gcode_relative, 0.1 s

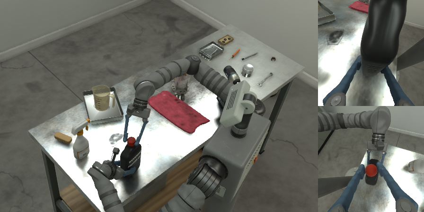R 432 175 229, -14 56 -82, 97 26 1, 38. L 434 200 54, -5 -76 -64, -100 6 0, 53. Camera -200 1141 1599, 33 -63 -70, -84 -53 8

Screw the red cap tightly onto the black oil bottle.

T1 G91 G1 X0.0 Y0.0 Z0.0 A0.0 B0.0 C0.0 S29.9
T2 G91 G1 X0.0 Y0.0 Z0.0 A0.0 B0.0 C0.0 S44.1
